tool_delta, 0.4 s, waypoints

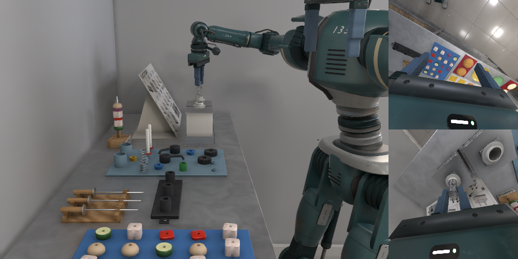R 19 246 1594, 0 100 7, -43 7 -90, 23. L 234 47 684, 0 100 0, 28 0 -96, 110. Base. Camera 1341, 0 27 96, 100 0 0

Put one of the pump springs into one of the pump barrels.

R497494504492503500497 L500500500 B500500500
